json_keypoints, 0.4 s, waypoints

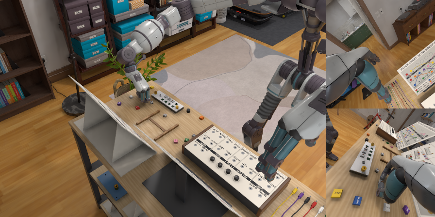R 706 -359 9, 0 0 -100, 2 100 0, 1, tips 24 42 133, 27 72 135, 9 54 89. L 771 487 483, 0 0 -100, -100 0 0, 119, tips 22 14 152, 30 -130 154, 6 -130 154. Base. Camera 1186 669 936, -38 -65 -66, -86 52 -1
{"right": {"points": [706.4, -358.7, 128.6, 706.1, -369.0, 8.6, 706.4, -348.2, 8.6], "thumb": [24.3, 41.9, 132.8], "index": [27.1, 72.5, 134.9], "middle": [9.0, 53.8, 88.8]}, "left": {"points": [771.1, 487.5, 602.8, 701.6, 487.5, 482.8, 840.6, 487.3, 482.8], "thumb": [21.5, 13.5, 151.9], "index": [29.9, -129.7, 153.6], "middle": [5.8, -130.2, 154.5]}, "base": [0.0, 0.0, 0.000]}

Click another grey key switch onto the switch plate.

{"right": {"points": [702.2, -354.9, 146.4, 702.1, -365.2, 26.5, 702.2, -345.2, 26.4], "thumb": [25.4, 47.7, 130.8], "index": [27.9, 67.5, 132.8], "middle": [9.0, 54.0, 82.0]}, "left": {"points": [770.8, 487.4, 602.9, 701.2, 487.4, 482.9, 840.2, 487.3, 482.8]}, "base": [0.4, 0.6, 0.001]}
